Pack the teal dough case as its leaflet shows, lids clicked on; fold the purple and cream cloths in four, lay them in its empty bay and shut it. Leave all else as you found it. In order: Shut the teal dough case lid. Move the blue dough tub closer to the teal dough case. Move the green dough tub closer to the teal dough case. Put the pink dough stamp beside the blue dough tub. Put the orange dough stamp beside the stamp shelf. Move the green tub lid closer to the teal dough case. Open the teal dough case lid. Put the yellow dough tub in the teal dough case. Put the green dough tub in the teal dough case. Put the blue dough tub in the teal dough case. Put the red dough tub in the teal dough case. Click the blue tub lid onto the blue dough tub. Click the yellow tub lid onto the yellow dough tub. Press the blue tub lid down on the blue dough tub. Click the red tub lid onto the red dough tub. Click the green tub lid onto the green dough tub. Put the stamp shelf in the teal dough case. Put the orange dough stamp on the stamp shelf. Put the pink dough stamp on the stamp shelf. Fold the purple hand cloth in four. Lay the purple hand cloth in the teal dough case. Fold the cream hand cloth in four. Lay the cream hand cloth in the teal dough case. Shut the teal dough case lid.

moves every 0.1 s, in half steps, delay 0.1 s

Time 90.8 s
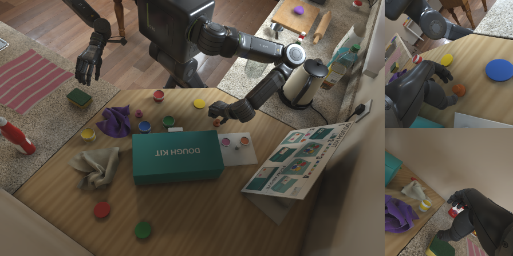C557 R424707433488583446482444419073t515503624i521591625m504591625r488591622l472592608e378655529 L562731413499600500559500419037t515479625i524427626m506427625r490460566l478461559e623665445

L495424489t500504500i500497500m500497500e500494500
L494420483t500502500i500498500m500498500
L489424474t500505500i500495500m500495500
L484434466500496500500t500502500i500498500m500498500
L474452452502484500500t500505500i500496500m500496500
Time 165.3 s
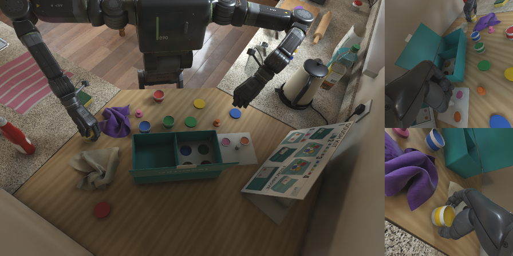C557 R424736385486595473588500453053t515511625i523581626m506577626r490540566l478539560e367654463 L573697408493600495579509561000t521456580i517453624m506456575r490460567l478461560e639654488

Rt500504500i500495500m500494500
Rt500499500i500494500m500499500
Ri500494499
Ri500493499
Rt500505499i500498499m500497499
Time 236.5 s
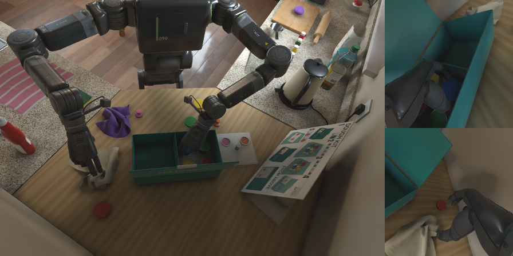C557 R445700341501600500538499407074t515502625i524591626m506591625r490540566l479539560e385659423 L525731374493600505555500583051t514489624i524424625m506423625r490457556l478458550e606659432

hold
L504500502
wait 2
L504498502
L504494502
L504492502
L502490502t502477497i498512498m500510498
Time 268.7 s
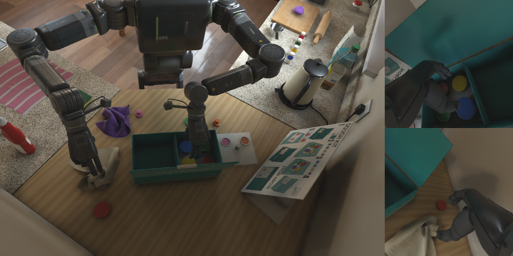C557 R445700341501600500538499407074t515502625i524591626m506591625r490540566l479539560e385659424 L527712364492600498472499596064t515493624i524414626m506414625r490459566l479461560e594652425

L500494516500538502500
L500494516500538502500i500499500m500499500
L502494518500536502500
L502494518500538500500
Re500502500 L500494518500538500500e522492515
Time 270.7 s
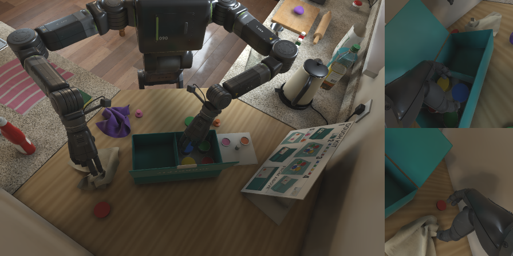C557 R446700341501600499538499407074t515502625i524591626m506591625r490540566l479539560e385659424 L526716374492600506556499583065t515493624i524413626m506413625r490459566l479461560e609654435

L502504502
L502514502
L502528504498500500500
L502536504
L502540504
L502538502
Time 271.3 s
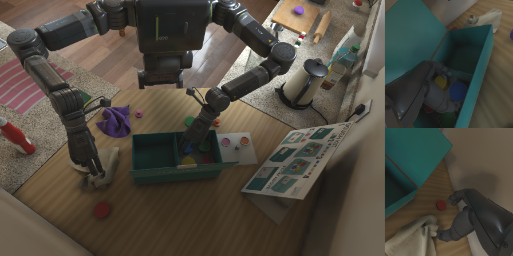C557 R445700341501600499538499407074t515502625i524591626m506591625r490540566l479539560e385659424 L526721374493600505556500583065t515493624i524413626m506413625r490459566l479461560e609657434

L502532502
L502522502
L502516502
L502512502
L502512502
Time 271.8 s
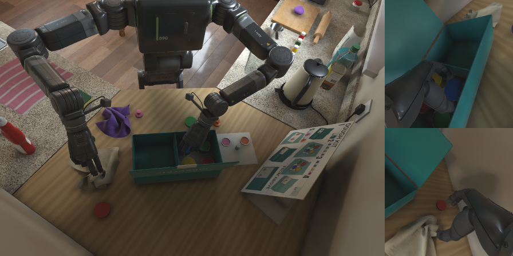C557 R446700341501600499538499407074t515502625i524591626m506591625r490540566l479539560e385659424 L526728374493600505556500583065t515493624i524413626m506413625r490459566l479461560e608661434

L502512502
L502510502
L502506502
L502502502
hold
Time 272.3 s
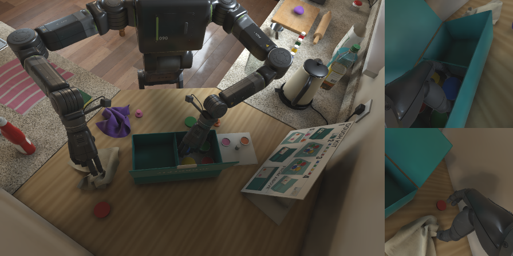C557 R446700341501600500538499407074t515502625i524591626m506591625r490540566l479539560e385659424 L526731374493600505556500583065t515493624i524413626m506413625r490459566l479461560e608663434

hold
hold
L500498502t500495500i500504500m500505500e498492498
hold
L500498500t500495500i500504500m500505500
L500498500t500496500i500505500m500505500
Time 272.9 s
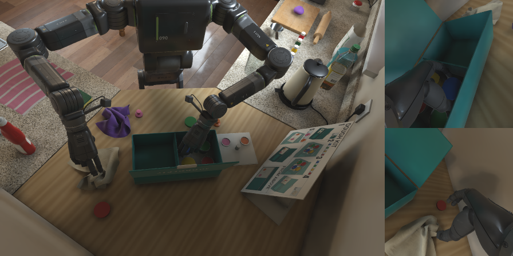C557 R446700341501600499538499407074t515502625i524591626m506591625r490540566l479539560e385659424 L526731374493600505556500583058t515489624i524417626m506417625r490459566l479461560e607662434

Lt500496500i500505500m500505500
Lt500501500i500505500m500505500
Lt501492499m500503499l500500499
Lt502474495i499510498m500510497r500500498l500500498
Lt504458489i498517497m500516495r500500497l500500497
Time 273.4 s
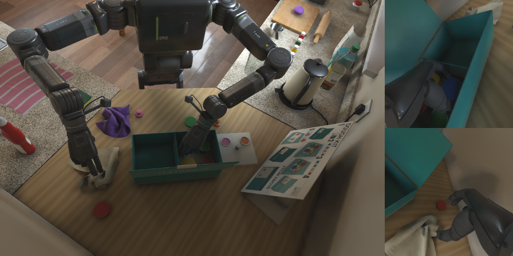C557 R445700341501600500538499407074t515502625i524591626m506591625r490540566l479539560e385659424 L526731374493600505556500583052t515488624i524421626m506421625r490460566l479461559e607662434

Lt504457487i498520496m500519494l501500497
Lt504457486i497523495m500522493r500500497
Li497524495r500500497l501499497
hold
L502500502r500500497l500500498
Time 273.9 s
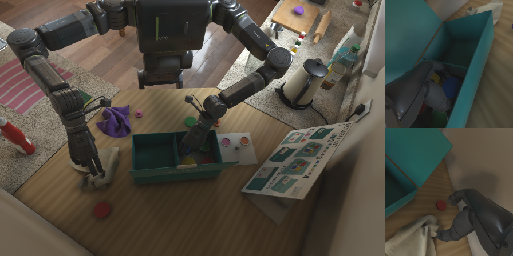C557 R446700341501600499538499407074t515502625i524591626m506591625r490540566l479539560e385659424 L526731374493600505556500583050t515485624i524421625m506421625r491460561l480461555e607662434

L502504502l500500498
L502508502r499499497l500500498
L502510502
L502512502
Lr500499499l500499499
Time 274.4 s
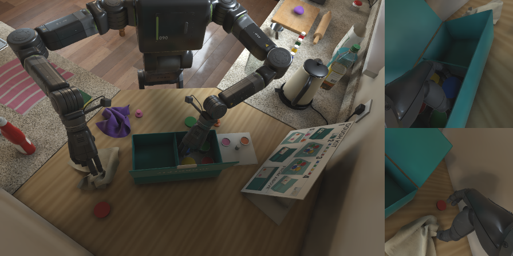C557 R445700341501600499538499407074t515502625i524591626m506591625r490540566l479539560e385659424 L526731374492600505556500583049t515485624i524421625m506421625r490459557l479460552e607663434

hold
L502508504
Lr500499499l500499499
hold
L502510504
L502514504
L502516504
L502518504
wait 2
L503518504
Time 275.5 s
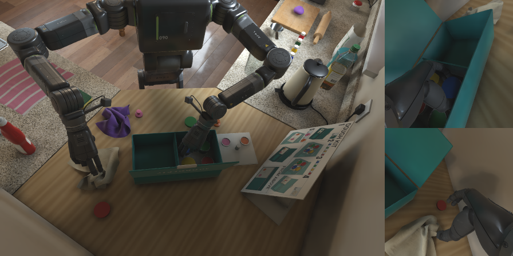C557 R446700342501600499538499407074t515502625i524591626m506591625r490540566l479539560e385659423 L526732373492600504556501583049t515486624i524421625m506422624r490458556l478459551e607664434

L503520504
L503522504
L502524504
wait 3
L503524506
L505526507
L505528509
L505530509
L505530509
hold
hold
L505522509t503462489i498519496m500517496
L505518509t503466492i498516497m500515497
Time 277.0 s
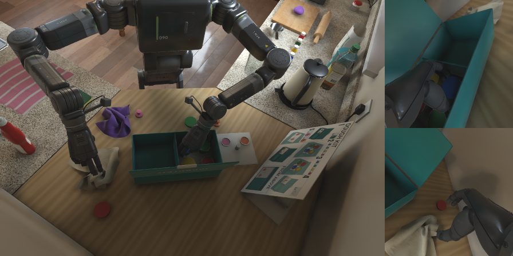C557 R445700342501600499538499407074t515502625i524591626m506591625r490540566l479539560e385659423 L526732373492600503556502583049t515486624i524422625m506423624r490458556l478459551e607664434

L505512509t502469494i498515498m500514498
L505506509t502472494i498514498m500513498
L505502509t502474495i498513498m500512498
L503498508t502475495
L503496506t502476496
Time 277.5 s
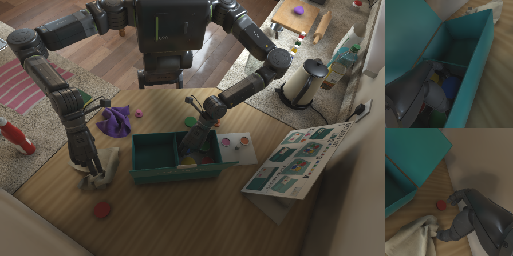C557 R445700341501600500538499407074t515502625i524591626m506591625r490540566l479539560e385659423 L526732374492600504556501583050t515486624i524421625m506422625r490458556l478459551e607664434

Lt502477496i499512499m500511498
hold
hold
L502494504
L502488504t501478496
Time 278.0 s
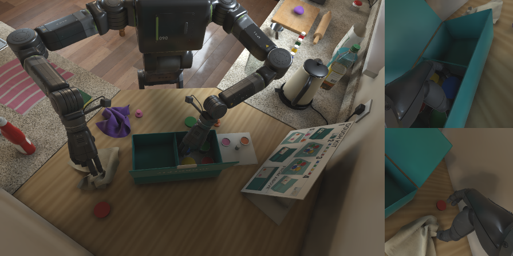C557 R445700341501600499538499407074t515502625i524591626m506591625r490540566l479539560e385659424 L526732374492600505556500583050t515486624i525420626m506422625r490458556l478459551e608664434

L502482504
L502480502
L502480502
L502480502
L500482502
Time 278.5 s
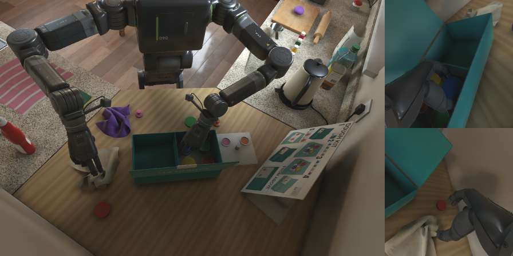C557 R446700341501600499538499407074t515502625i524591626m506591625r490540566l479539560e385659424 L526729374493600505556500583050t514486624i525421626m506422625r490458556l478459551e608662434

L500484502
L500488502
hold
Lt503479497
hold
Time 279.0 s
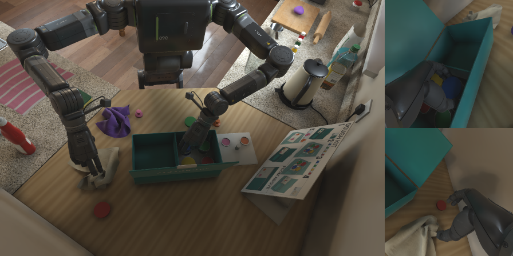C557 R445700341501600500538499407074t515502625i524591626m506591625r490540566l479539560e385659424 L526726374493600505556500583050t515486624i525421626m506422625r490458556l478459551e608661434

hold
L502504502
L502510502t501477496i498511498
L502516502
L502514502e496504498
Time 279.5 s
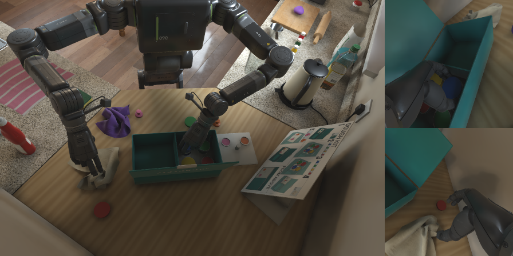C557 R446700341501600500538499407074t515502625i524591626m506591625r490540566l479539560e385659424 L526727374493600505556500583050t516487624i524421626m506422625r490458556l478459551e608661434

L502510502e496502498
L502502502e498496498
hold
hold
hold
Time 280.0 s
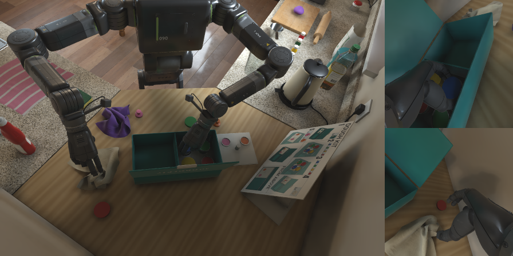C557 R445700341501600500538499407074t515502625i524591626m506591625r490540566l479539560e385659424 L526729374493600505556500583050t515487624i524421625m506422625r490458556l478459551e608661434

L502502502
L502506502
L502508502
L502510504
L502512504
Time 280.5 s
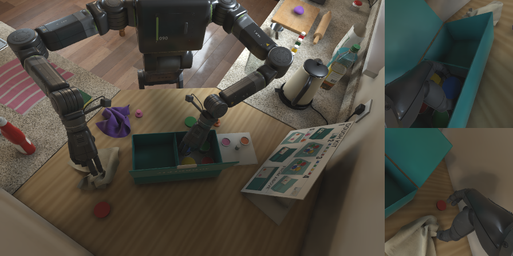C557 R446700341501600499538499407074t515502625i524591626m506591625r490540566l479539560e385659424 L526730374493600505556500583050t514486624i524421625m506422625r490458556l478459551e607662434

L501512506
L501512506
hold
hold
Lt505478497m500512496
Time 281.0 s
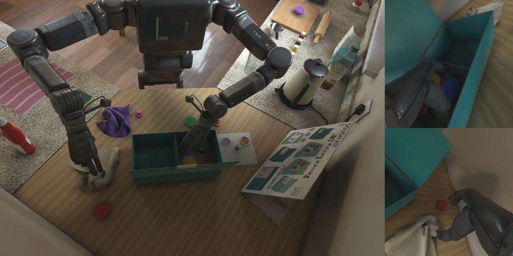C557 R445700341501600500538499407074t515502625i524591626m506591625r490540566l479539560e385659423 L526730373493600505556500583050t513486624i524421625m506421626r490458556l478459551e607662434

hold
L501506506
L501504506
L502500504
L502496504
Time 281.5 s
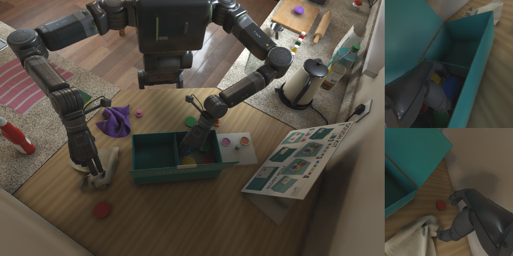C557 R446700341501600499538499407074t515502625i524591626m506591625r490540566l479539560e385659423 L526730374493600505556500583050t515486624i524421625m506422625r490458556l478459551e607662434

L502494502
hold
hold
hold
L502498500
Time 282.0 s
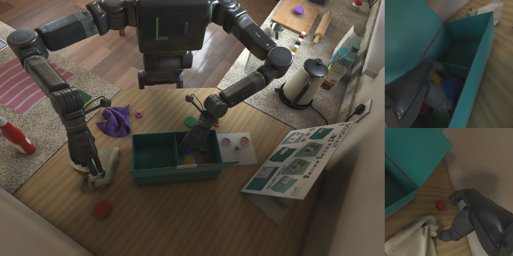C557 R445700341501600500538499407074t515502625i524591626m506591625r490540566l479539560e385659424 L526730374493600505556500583050t516487624i524421625m506422625r490458556l478459551e607662434

L502498498
L502498496t500478496
L502496496
hold
hold
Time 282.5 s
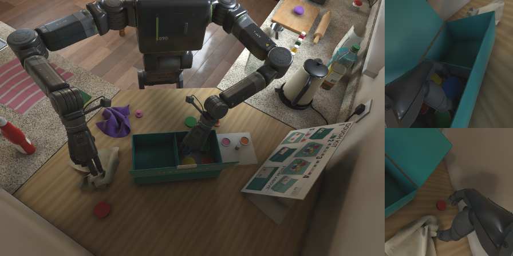C557 R445700341501600500538499407074t515502625i524591626m506591625r490540566l479539560e385659424 L526730373493600505556500583050t516487624i524421625m506422624r490458556l478459551e607662434

hold
L502500502
L502502504
L502504504
L502502504
L502502504
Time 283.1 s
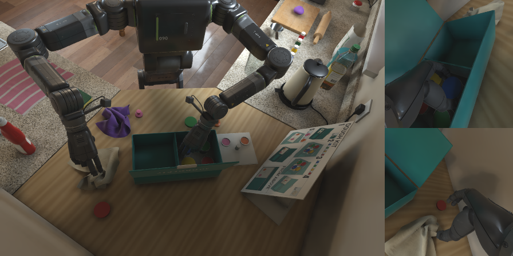C557 R445700341501600500538499407074t515502625i524591626m506591625r490540566l479539560e385659424 L526730373493600505556500583050t515487624i524421625m506422624r490458556l478459551e607662434

hold
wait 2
L502498504
L502500504
L501502506
L501502506
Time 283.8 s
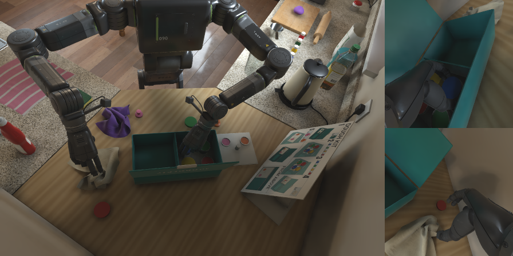C557 R445700341501600500538499407074t515502625i524591626m506591625r490540566l479539560e385659424 L526731373493600505556500583050t515487624i524421625m506422624r490458556l478459551e607663434

hold
hold
L502498502
hold
Lt500478496i499511499
Lt500489499i500505500m500506499
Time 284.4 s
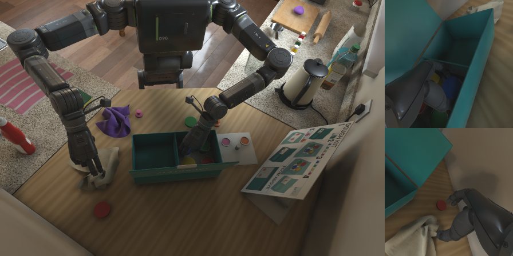C557 R445700341501600500538499407074t515502625i524591626m506591625r490540566l479539560e385659424 L526732373493600505556500583050t515487624i524421625m506422624r490458556l478459551e607663434

Lt501500500i499500500m500501500
L500496504t500501500i500499500m500499500
L499496506t500501500i500498500m500499500
Lt500501500i500498500m500498500
Lt500502500i500497500m500497500
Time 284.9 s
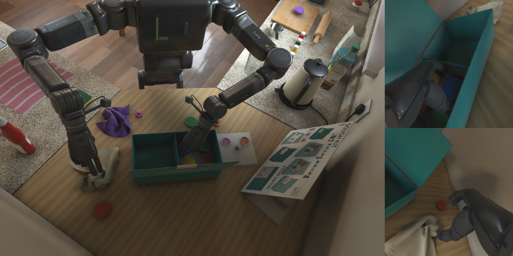C557 R446700341501600500538499407074t515502625i524591626m506591625r490540566l479539560e385659424 L526732374493600505556500583055t515489625i524419626m506420625r490458556l478459551e607663434

Lt500505500i500495500m500494500r500500503l500500502
Lt500503500i500497500r500501504l500501503
Lr500503504l501502506
Lr500501505l500501503
L502498504
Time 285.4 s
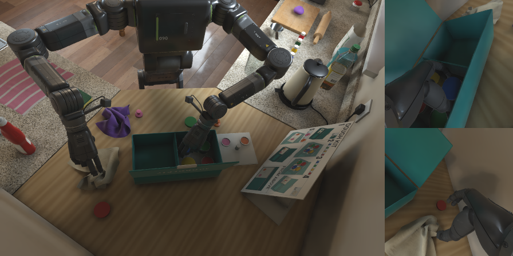C557 R445700341501600499538499407074t515502625i524591626m506591625r490540566l479539560e385659424 L526731374493600505556500583063t515493625i524415626m506414625r490460560l478460555e607663434

Lr500500504l500500502
hold
Lr500500502
L502494502l500500502
L502490502r500500501
L502482502l501500501
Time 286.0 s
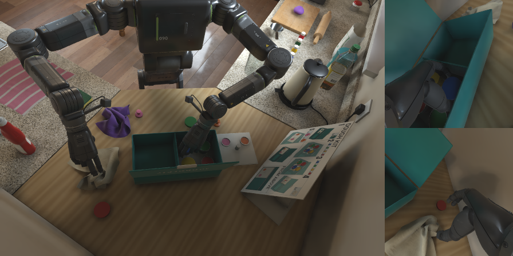C557 R445700341501600500538499407074t515502625i524591626m506591625r490540566l479539560e385659424 L526731374493600505556500583063t515493625i524415626m506414625r490460565l478460558e607663434

L502478502
L502470502l501501501
L502464502
L502450502
L502440502e506464503
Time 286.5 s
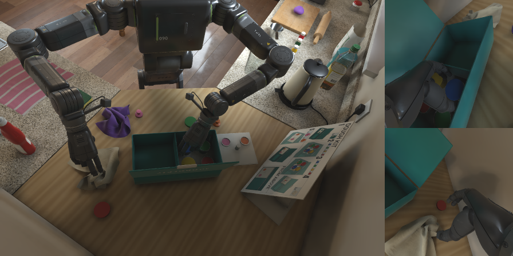C557 R446700341501600500538499407074t515502625i524591626m506591625r490540566l479539560e385659424 L526726374493600505556500583063t515493625i524415626m506414625r490460566l479461560e608660434

L502442502e502464500
L502456502
L502478504
hold
L502494502
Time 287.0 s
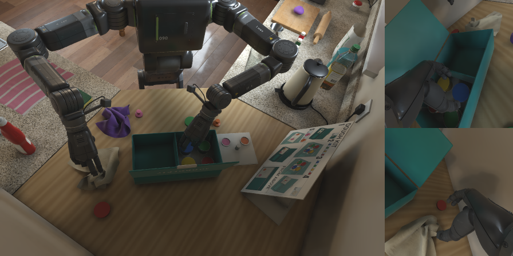C557 R445700341501600500538499407074t515502625i524591626m506591625r490540566l479539560e385659424 L526716374493600505556500583063t515493625i524415626m506414625r490460566l479461560e609654435

hold
hold
R503502492 L507486505t500498500i499501500m500501500
R505510478502500500500 L515474508t500493500i499504500m500503500r500500499l500499498
R507520463502500498500 L529458514498498500500t500496500m500504501r499500500l500499500
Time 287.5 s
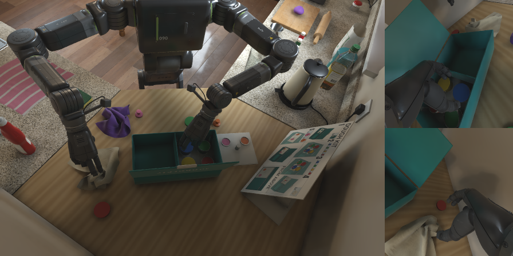C557 R446700341501600499538499407074t515502625i524591626m506591625r490540566l479539560e385659423 L526715374493600505556500583063t515493625i524415625m506414625r490460566l479461560e609654435

R510528451502500496500 L544454519500496500500t500496500m500503500l500500499
R509530445 L565462528500490498500t499499500i500502500r500500501l500500501
R509530443500500496500t500499500i500501500m500501500 L582476536500482498500t500497500m500502500r501500500
R509530443500500496500 L592490541498478496500t500490499i500505499m500505499r500500498l500500499e557490565
R509530443500500496500 L593492544498476496500t500499500i500501500m500501500r499500500l500501500e556490571
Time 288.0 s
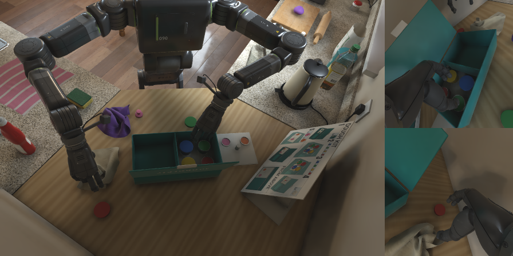C557 R447707329503600502538500407075t515502625i524591626m506592625r490540566l479539560e392662416 L538707379493600504551500586053t515487625i523419626m506419625r490460566l479461560e618650443

R507530442500500496500 L591496543498478496500t500495500i500504500m500503500r500500499l500500499e548492570
R507532442500500496500 L593498544500478496500t500502500i501500500m500499500r500500501l500500501
R506534448500502496500 L594496542500478496500m500501500
R508536455500502496500 L594496542500476496500i500501500m500501500
R504536470 L594496542498476496500i500501500
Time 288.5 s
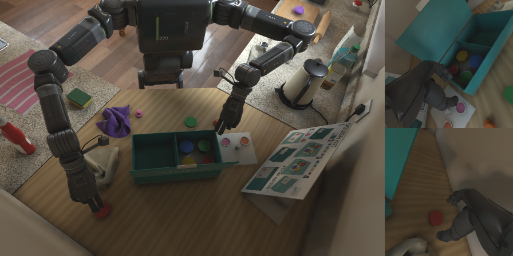C557 R449715315507600503538500408076t515501625i524592626m506592625r490540566l479539560e404666407 L560706388496600502533500594046t515483624i524422625m506421625r490460566l478461560e630649461

R502532484500500500500 L591496543498478496500t500499500i500502500m500502500
R500530496 L591496543498478496500t500496500i500501500m500501500
R500530500 L591496543500478496500t500491499i499503500m500503500r500499498l501500498
R500532502 L592496541500476496500t500499500i500501500m500500501r500499500l501500500e514502580
R500532502 L588496541500478498500t500495500i500504500m500504500r500500499l501500499
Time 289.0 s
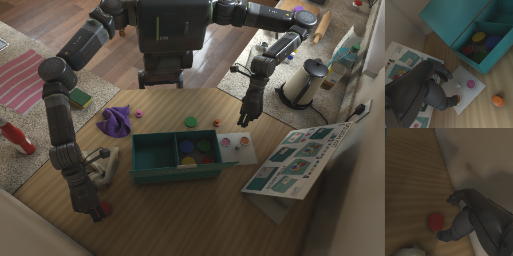C557 R450723311508600504538501407076t515501625i524592626m506592625r490540566l479539560e410670404 L582705398498600500515500599040t515480624i524425625m506424625r490460566l478461559e638651482

R500526502 L575496533498480498500t500503500i501500500m500501500r500500501l500500501
R500518502e504504498 L555496525500486498500t500502500
Re502498498 L531496514500492498500i500499500r500500501
R498504502 L513498508
L502498502
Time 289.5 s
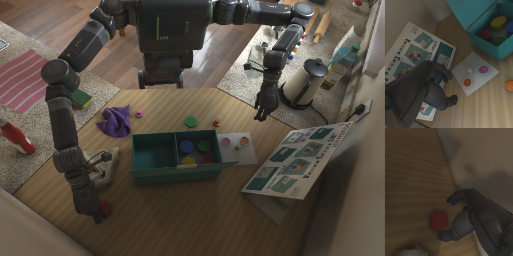C557 R450729311507600504538501407076t515501625i524592626m506592625r490540566l479539560e411672404 L598705404500600500501500600039t515480624i524426625m506426625r490459566l479461560e639652496

hold
hold
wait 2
L496498502
hold
hold
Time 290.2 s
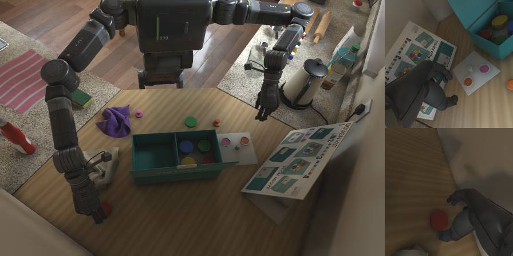C557 R450729311507600504538501407076t515501625i524592626m506592625r490540566l479539560e411672404 L598705404500600500501500600040t515480624i524426625m506426625r490460566l479461560e639652497

hold
R500506500
R500514500t500504500m500498500r500500499l500500499
R498528498t500501500m500499500r500501500l501500500
R498536498498498498500t500502500m500498500
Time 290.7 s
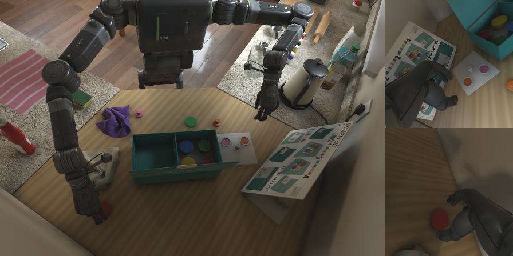C557 R450731311507600504538501407074t515503625i524592626m506591625r490540566l478539559e412673404 L598705404500600500501500600040t515480624i524426625m506426625r490460566l479461560e639652496

R496540498t500506500i499497500m500496500r500500498l500500499
R496536498t500499500i500502500m500499500r500499500l500501500
R498526500t500504500i500499500m500498500
R500516500t500497500m500502500r500500501l500500501
R500510502
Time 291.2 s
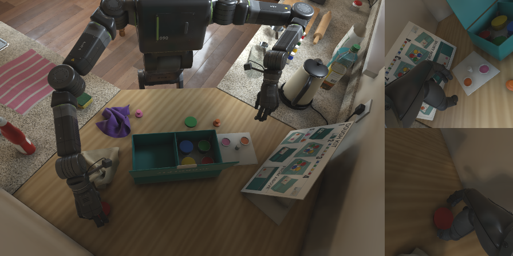C557 R449739310508600503538500408069t515506625i524591626m506589625r490540566l479540559e415677404 L598705404500600500501500600040t515480624i524426625m506426625r490460566l479461560e639652496

R500508502
R500508502
R500504502
R500502502
hold
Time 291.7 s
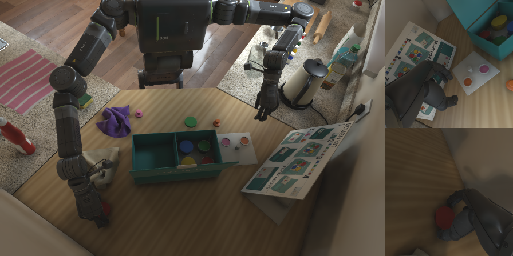C557 R449742310508600503538500408072t515504625i524591626m506590625r490540566l478539560e416678404 L598705404500600500501500600040t515480624i524426625m506426625r490460566l479461560e639652496

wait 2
Rt500502500m500497501
Rt500504500i500497500m500495501
Rm500495500
Rt500504500i500497500m500495500
Rt500504500i500497500m500495500
Ri500497500m500495500
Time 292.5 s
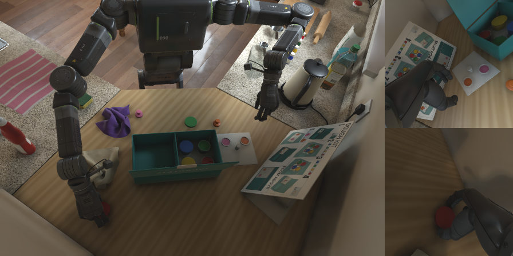C557 R449742310508600503538499408064t515508625i524587626m506586625r490540566l478539560e416678404 L598705404500600500501500600040t515480624i524426625m506426625r490460566l479461560e639652496

Rt500503500i500497500m500495500
Rt500504500i500497500m500495500
Ri500497500m500495500
Rt500504500i500496500m500495500
Rt500499500i500496500m500499500
Ri500496500
Rt500503500i500499500m500498500
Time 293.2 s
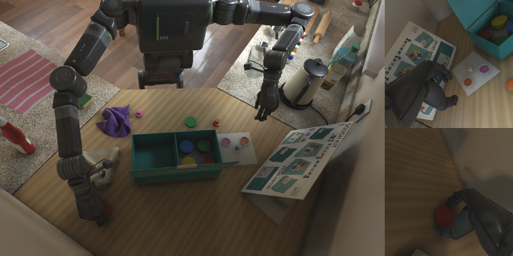C557 R449742310508600503538499408055t515511625i524581626m506581625r490540566l478539560e416678404 L598705404500600500501500600040t515480624i524426625m506426625r490460566l479461560e639652496

Rt500510499i500498499m500495499r500501498l500500498
Rt501515498i499495499m500493498r500500497l501500497
Rt501515498i499494499m500492498r500500497
Rt501515498i499492499m500491498r500500497l501501497
Rm500491499r500500497
Rr500500497l500500498
